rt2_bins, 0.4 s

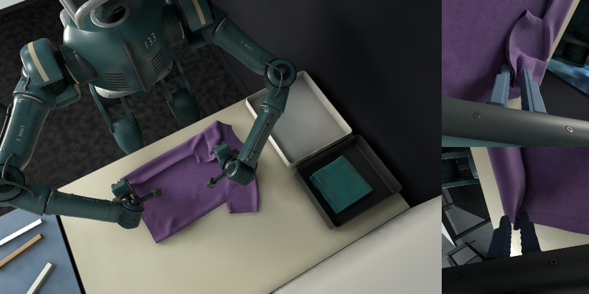R 320 -193 793, -69 0 -73, 72 8 -69, 13. L 360 126 795, -69 0 -72, -72 -8 69, 16. Base. Camera 747 -44 1807, -36 17 -92, 47 88 -2

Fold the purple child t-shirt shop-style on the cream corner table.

0 133 128 132 128 128 128 219 132 128 132 128 126 128 219 128 128 128
